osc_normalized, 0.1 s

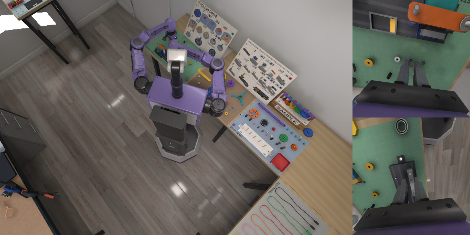R 426 158 74, 0 0 -100, -88 48 0, 21. L 626 258 51, 0 0 -100, 48 88 0, 17. Base. Camera -390 -181 1374, 28 13 -95, 33 -94 -4

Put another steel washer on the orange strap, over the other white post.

[0.000, 0.000, 0.000, 0.000, 0.000, 0.000, 0.55, -0.096, 0.036, 0.082, 0.000, 0.000, 0.000, 0.81, 0.000, 0.000, 0.000]
